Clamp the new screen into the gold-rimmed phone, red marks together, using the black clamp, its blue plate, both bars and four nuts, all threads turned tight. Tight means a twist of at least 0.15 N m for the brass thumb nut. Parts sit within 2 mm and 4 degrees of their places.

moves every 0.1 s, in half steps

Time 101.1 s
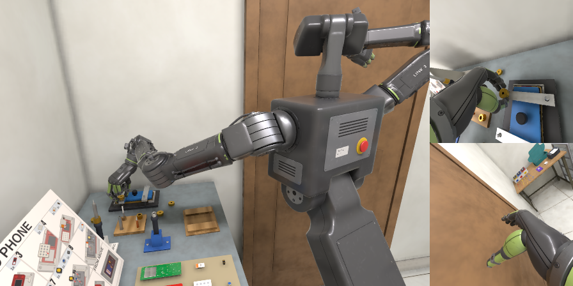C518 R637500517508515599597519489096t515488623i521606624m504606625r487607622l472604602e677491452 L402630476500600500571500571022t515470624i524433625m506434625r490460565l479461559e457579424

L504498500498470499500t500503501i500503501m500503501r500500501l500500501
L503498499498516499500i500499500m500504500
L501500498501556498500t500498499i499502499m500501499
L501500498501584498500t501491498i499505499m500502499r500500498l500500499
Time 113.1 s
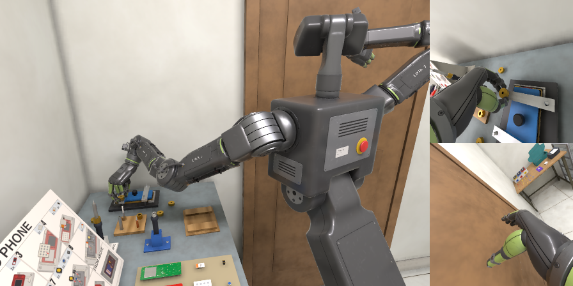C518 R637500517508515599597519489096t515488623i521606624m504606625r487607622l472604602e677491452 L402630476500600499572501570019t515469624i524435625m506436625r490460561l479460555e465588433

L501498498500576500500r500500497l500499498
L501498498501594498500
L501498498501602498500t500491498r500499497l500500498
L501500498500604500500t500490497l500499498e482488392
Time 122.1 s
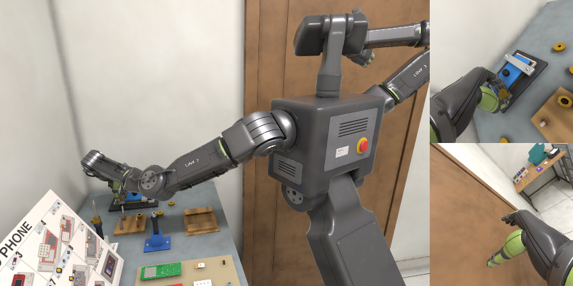C518 R636500517508515599597519489096t515488623i521606624m504606625r487607622l472604602e677491452 L401631475499600500484500401018t516471624i524438625m506437625r490457556l478458551e457585411

L501496498502432501500t500501500i500499500m500499500
L502498501500414500500t501503500i500496500m500497500e534552452
L504498500500404500500t501505500i500495500m500495500e537554473
L504498500500402500500t501506500i499493500m500494500r500502504l500502504
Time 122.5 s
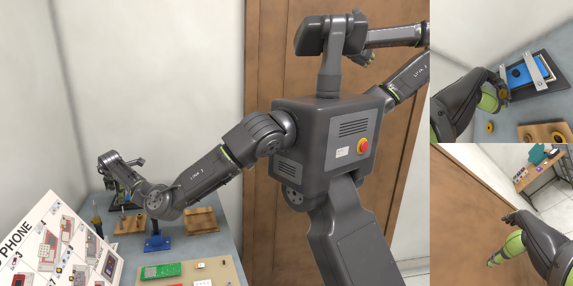C518 R637500517508515599597519489096t515488623i521606624m504606625r487607622l472604602e677491452 L401630475499600500537500407024t515473624i524435625m506435625r490457556l478458551e464596402

L502498501500400500500t500503500i499496500m500496500r500501504l500501503
L501500503500398500500r500502507l501502506e529534542
L501498503500398500500l501500503
L503498504500396500500r500501505l500500503
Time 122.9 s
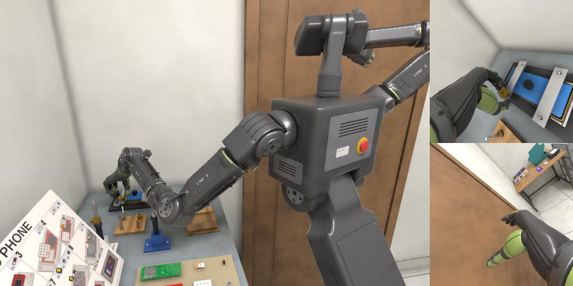C518 R637499517508515599597519489096t515488623i521606624m504606625r487607622l472604602e677491452 L401630475499600500594501466033t515477624i523430625m506430625r490460563l479460556e470603408

L503498504498396499500r500500502l500500502
L503498504498398499500t500497500i500502500m500502500r500500502l500501503
L503498504498398499500t500496500m500501500l501501502
L502498501498398499500t500498500i500502500m500501500
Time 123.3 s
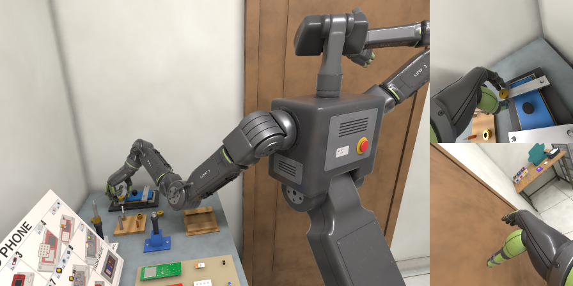C518 R637500517508515599597519489096t515488623i521606624m504606625r487607622l472604602e677491452 L401630475499600501591501541029t515475624i523431625m506431625r490460566l479461559e473601428

L504498502496414498500t500496500i500505500m501504500
L504498502498438499500t499496500i500505500
L504498500498480499500i500505500m500504500
L503498499499526497500t500496500i500500499m500504500
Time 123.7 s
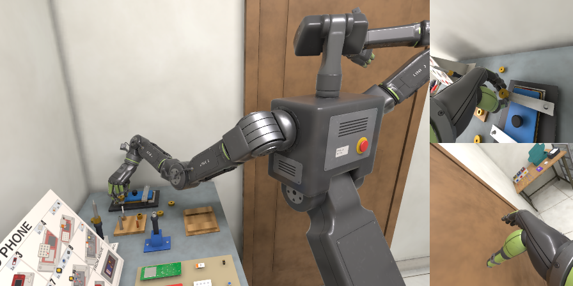C518 R637500517508515599597519489096t515488623i521606624m504606625r487607622l472604602e677491452 L401630475499600500565501576022t515471624i524435626m507434625r490460566l479461560e473593441

L501498498501564498500t500497499i500503499m500501499e501544436
L501498498500588500500t501492497i499506498m500503498r500500497l500500498
L504498497500600500500t501488497i499507499m500505498
L504498497500602500500t500487496i499507498r500500497l501500497
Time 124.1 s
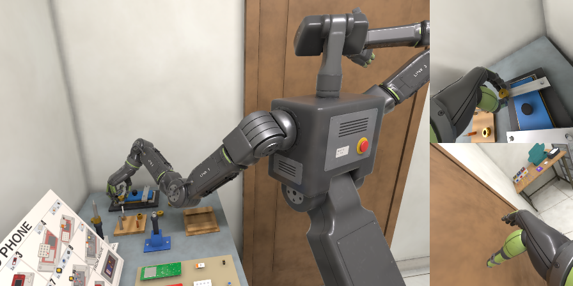C518 R637500517508515599597519489096t515488623i521606624m504606625r487607622l472604602e677491452 L402630475500600499596501527019t516470624i524436625m507435624r490460564l479461558e473602425

L501498498500604500500r500500497e485510400
L501498498500604500500t499489497m499506498r500500497l501499497
L501498498503602499500t500489497r500500497
L500498500503602499500r500500497l500500498
